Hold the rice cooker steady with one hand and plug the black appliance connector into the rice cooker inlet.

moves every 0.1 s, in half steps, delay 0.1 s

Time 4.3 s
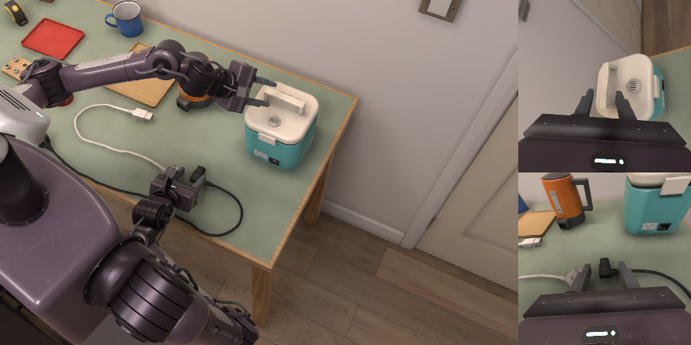C558 R458794433533550580592500462050e488763323 L509753466574560530468571437040e381725450

R506518516 L516522516e514480506
R506518512 L514522514e514480506
R504514508 L512518512500500500500e514482504
R502510504 L508512510e512486502
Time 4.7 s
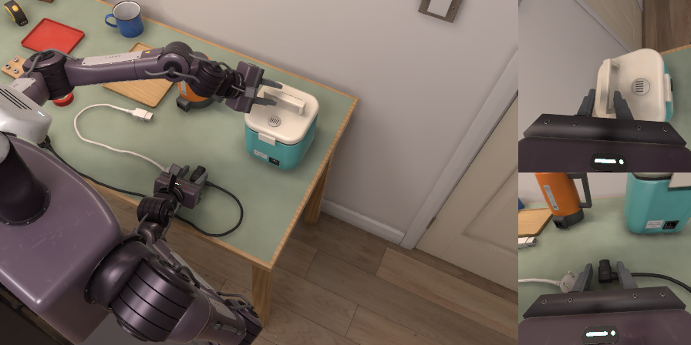C558 R460798436533550580592500462044e488763324 L512758469574560530468571437033e384720451

R500506502 L504508506e510490502
R500504500 L502504504e508490502
R500502500 L500502500
hold
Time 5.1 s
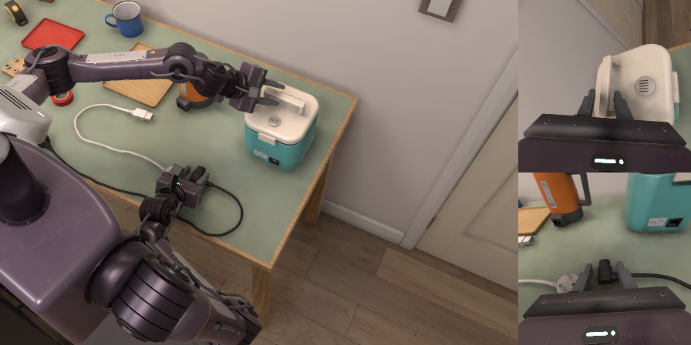C558 R460800437533550580592500462044e488763324 L513760471574560530468571437033e384718452

hold
R498498498502500500460 L500498498500500500467
R498498498500500500460
R500498496500500500460
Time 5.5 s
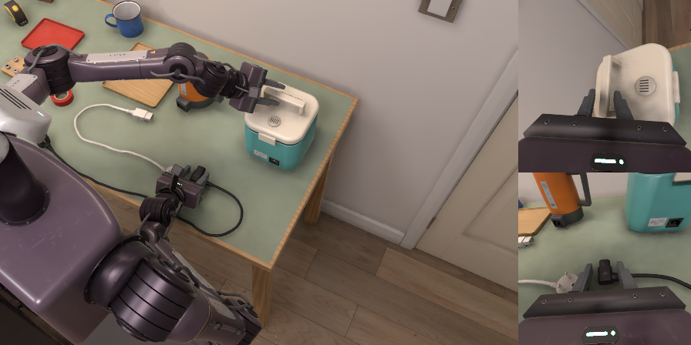C558 R460800437533550580593500462043e488763324 L513760471574560530468571437033e384719452

R500498498
R500500498500500500464
R498500498
hold
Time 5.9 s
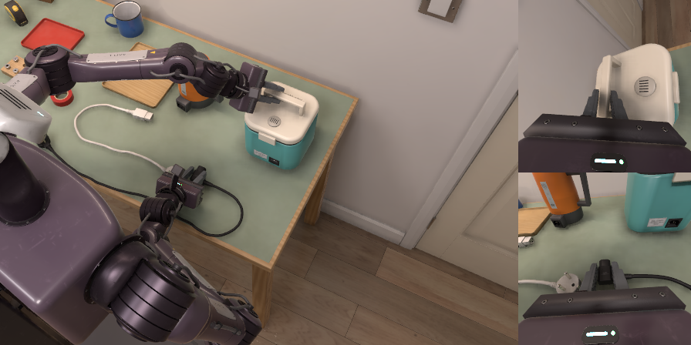C558 R460800437533550580593500462026e488763324 L513760471574560530468570437021e384719452

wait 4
R500490494 L500500498
R504482490
R518476490500502500500 L500504498
R534476489 L502508500
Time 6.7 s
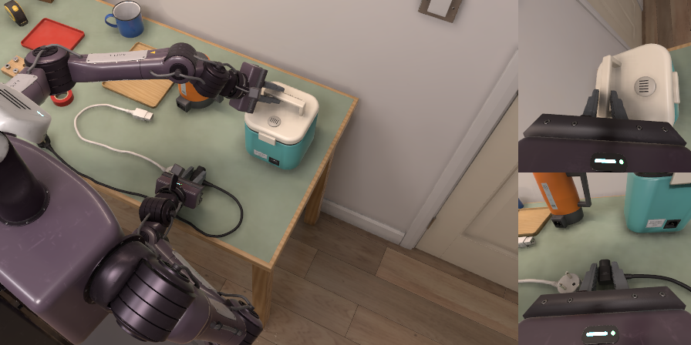C558 R461797436533550580593500462026e490762323 L513760471574560530468571437021e385719452

R556484487502504500500 L502510500
R576490486502504500500 L502512500
R586494486500504500500 L504514500
R588496488500504500500
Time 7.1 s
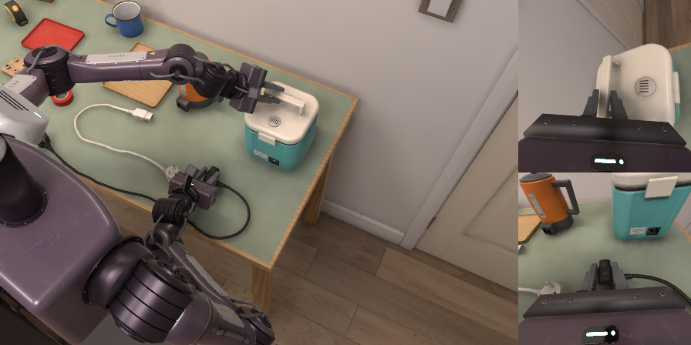C558 R474794433535550579591500459026e499758316 L513760471575559530469571437021e385719452

R590498488500504500500
R590498488500504500500
R580496488500504500500
R568496490
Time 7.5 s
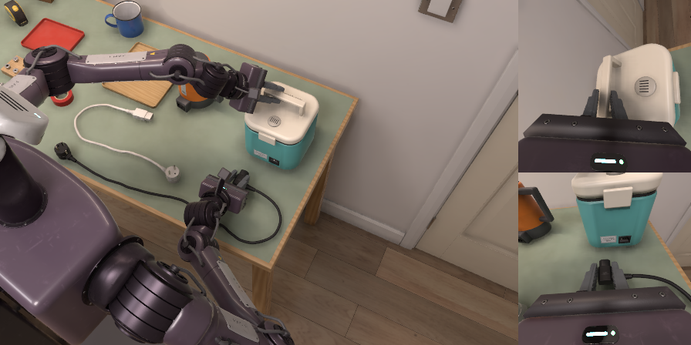C558 R496794430538550578590500456026e508751308 L513760471575559530469571437021e385719452

R546498493500502500500
R528500495
R514500496
hold
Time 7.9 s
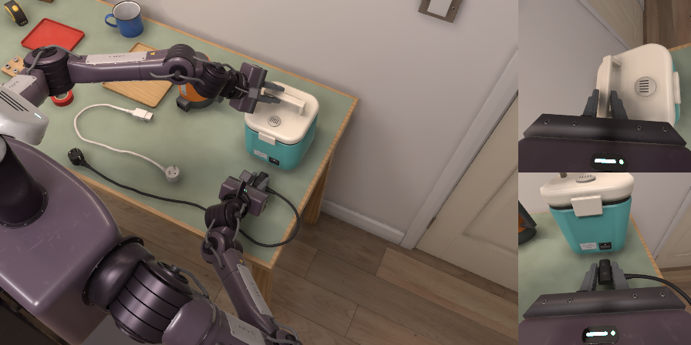C558 R503793429539550577589500455026e510748305 L513760471575559530469571437021e385719452

hold
hold
R502500500
R504500504
R508500512 L502516498
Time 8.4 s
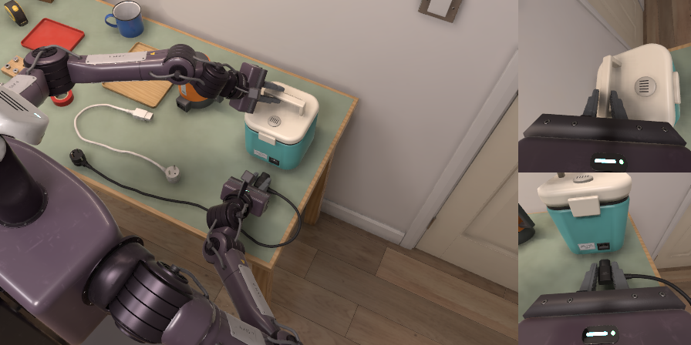C558 R503793429539550577589500455026e510748305 L513760471575559530469571437021e385719452

R509500520 L504518498
R511500524
R513502526498498498500 L504520500
R513502524
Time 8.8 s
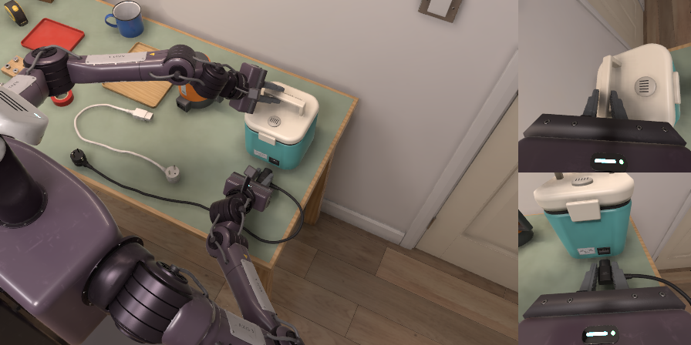C558 R505794434539550577589500455026e510749309 L513760471575559530469572437021e385719452

R511502522
R510500518
R510500512 L504522498
R506500510
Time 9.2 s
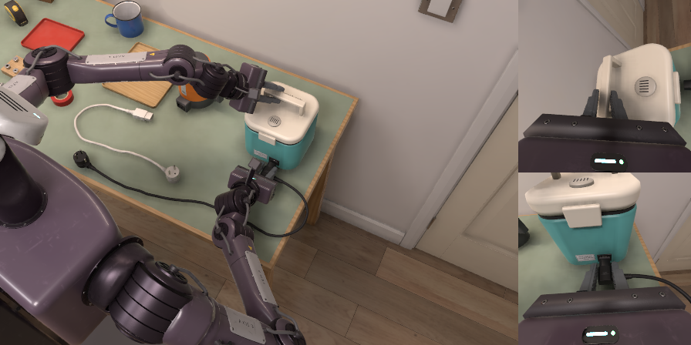C558 R508794439539550577590499456026e510750312 L513760471575559530469572437021e385719452

R506500510
R506498508
R506500508
R506500508
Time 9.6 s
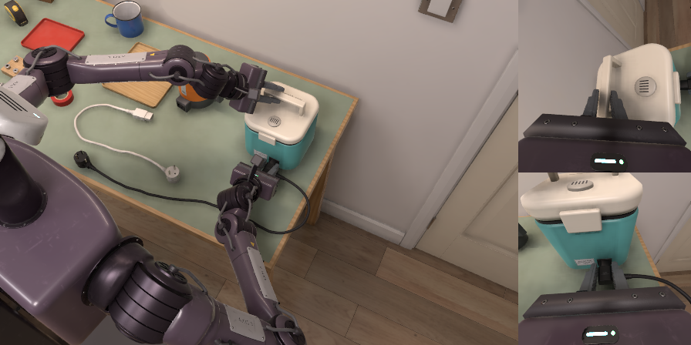C558 R508794441539550577590499456026e510750313 L513760471575559531469572438021e385719452

R506500510
R508498512502502502500
R510498514
R512498516
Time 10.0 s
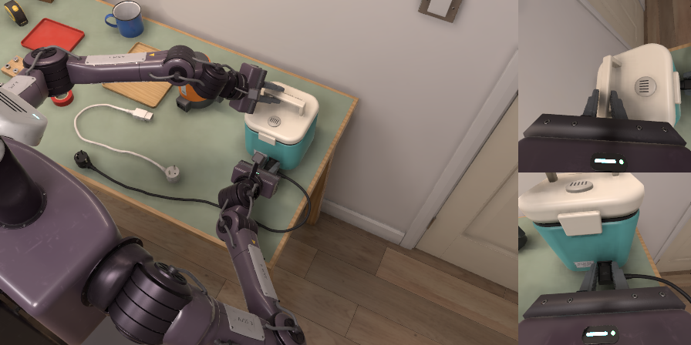C558 R509794442539551577589500455026e509750315 L513760471575559531469572438021e385719452

R512498518
R513500520
R513498520
R513498522
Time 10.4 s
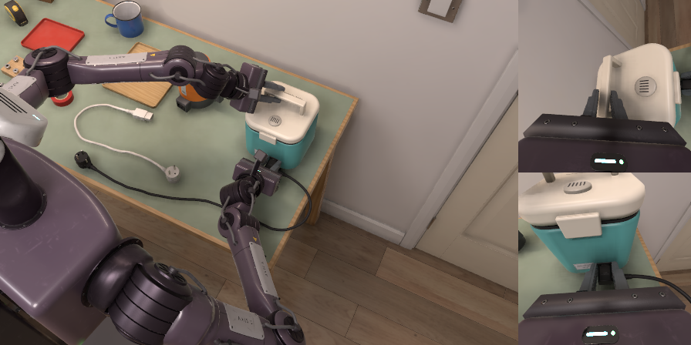C558 R510794444539551577589500455026e509751316 L513760472575558531470572438021e385719451

R512498518
R510498518
hold
hold
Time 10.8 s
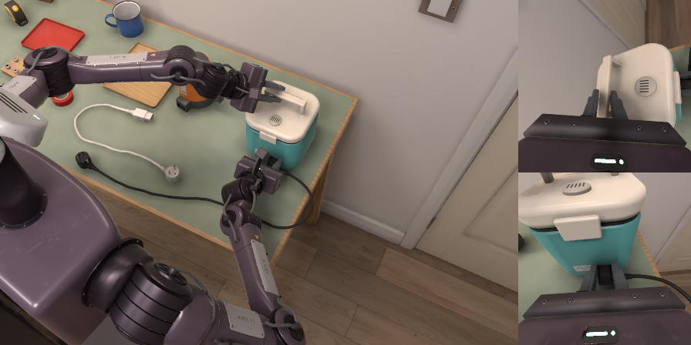C558 R511794444539552576589500455026e509751317 L514760472575558531470572438021e385719451

R506498510
R504498504
R500498500
R498498498
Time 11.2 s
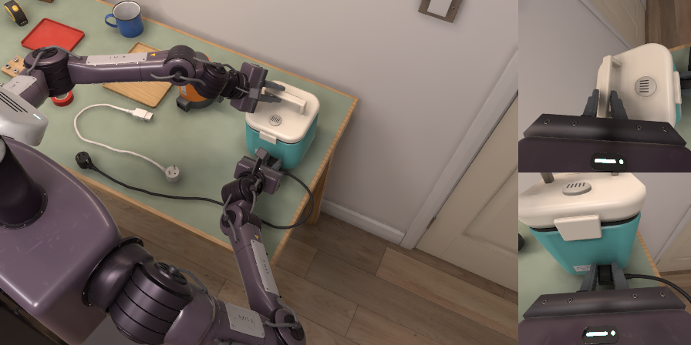C558 R511794444539551577589500455026e509750316 L514760472575558531470572438021e385719452

L498522494
hold
hold
R498498500 L498510496
R500498502502500500516 L498502498496500504515
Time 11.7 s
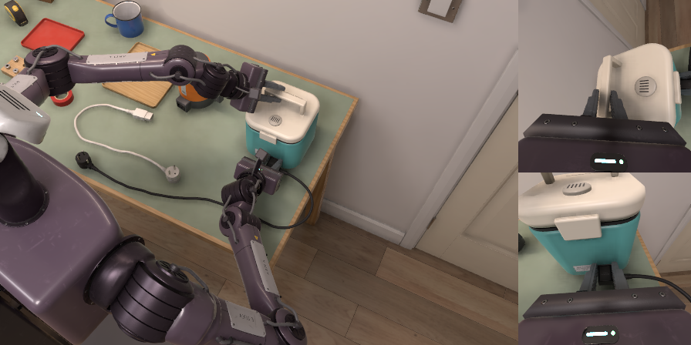C558 R511794444539550577589500455026e509750316 L514760472575558531470572438021e384719452

L498500498
hold
hold
R500498500 L498498498
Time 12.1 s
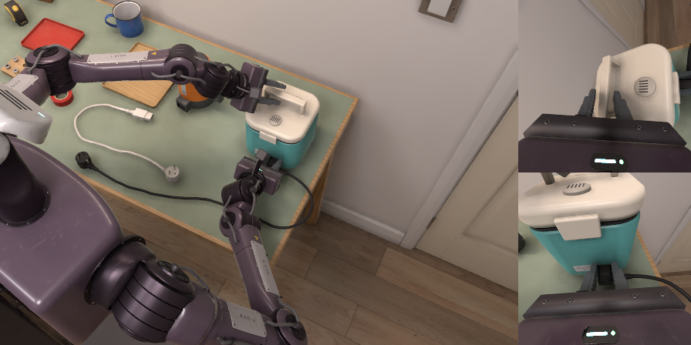C558 R511794444539550577589500455032e509750316 L514760472574560530469571437036e385719452

hold
R500498498 L496496498
R496490490 L490490492
R491480480 L482480486
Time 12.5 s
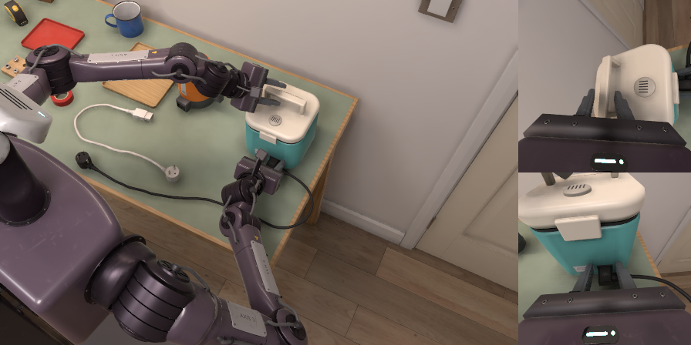C558 R511794444539550578589500455042e510750315 L513760472574560530469571436036e384718452

R483470468 L475472479
R479462459500500500518 L471464473500502500524
R475456453 L465458471
R473454449 L459454469
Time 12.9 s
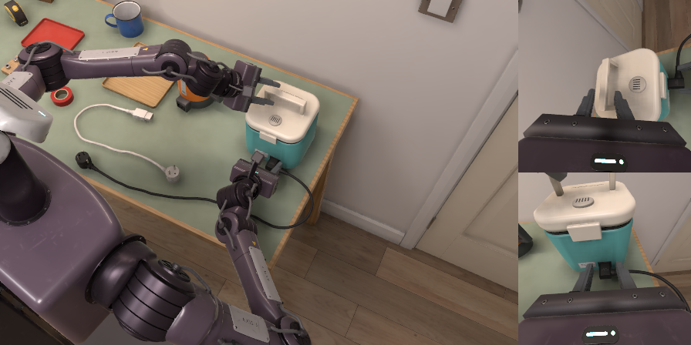C558 R506785435539550578589500455049e512747308 L507752466574560530468571437036e379716454

R473458451 L455452467
R477466457 L453450467
R483474470 L457456471
R489484480 L465464477
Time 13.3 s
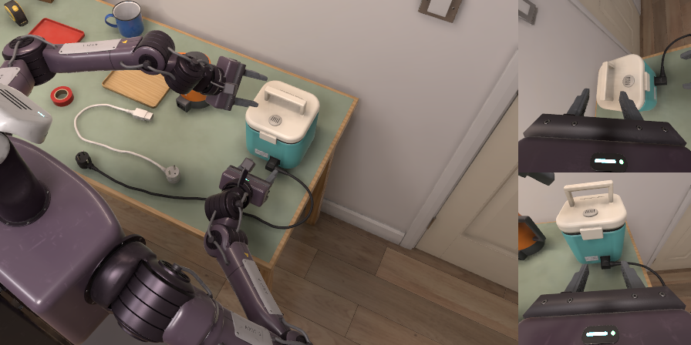C558 R502778427539550578589500455060e515743302 L498743460574560530468571437060e372713455

R494492490 L476474483
L484484490
L492494494
R498500500
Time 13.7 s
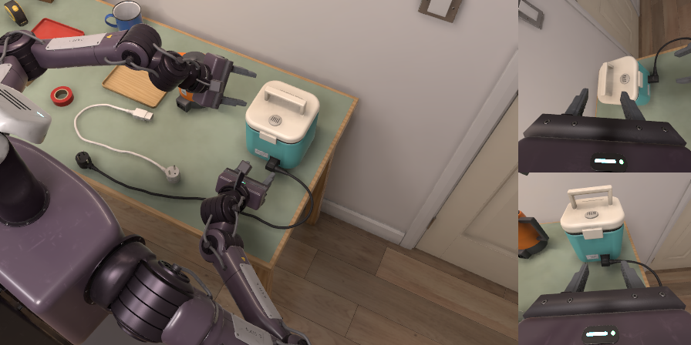C558 R501776425539550577589500455060e515743302 L493738457574560530468571437060e370711455

L498498498
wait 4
R496498500
hold
hold
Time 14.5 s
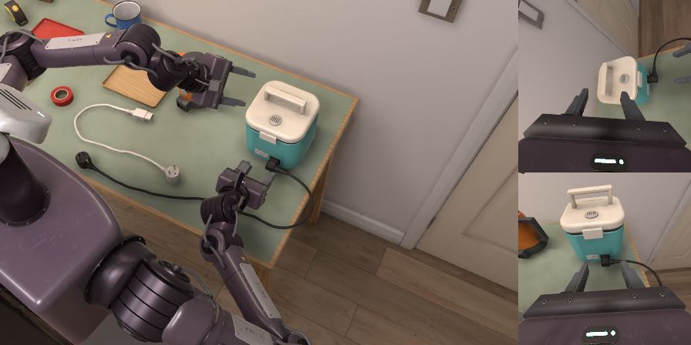C558 R501777425539550578589500455060e515743302 L493738457574560530468571437060e370711455

R498498498
hold
hold
hold
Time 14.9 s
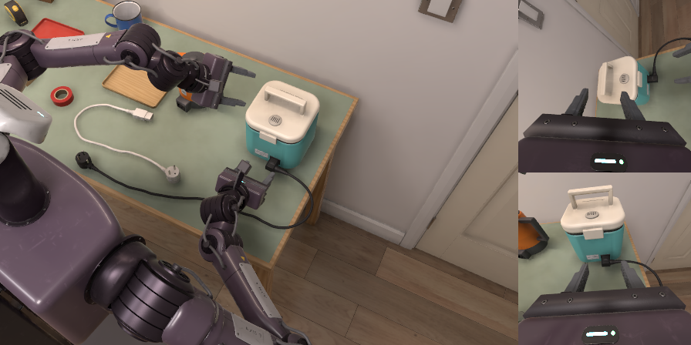C558 R501776425539550578589500455060e515743302 L493738457574560530468571437060e370711455

hold
hold
hold
hold
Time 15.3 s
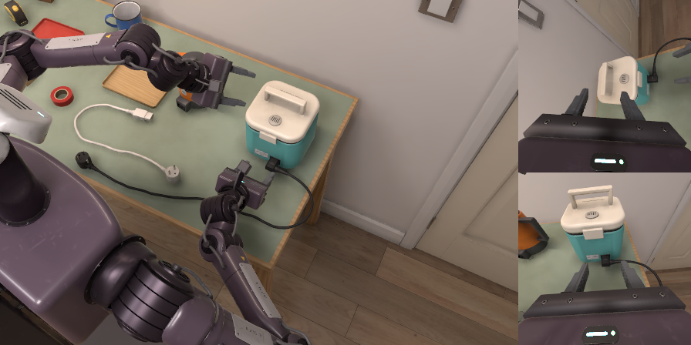C558 R501776425539550578589500455060e515743302 L493738457574560530468571437060e370711455

done
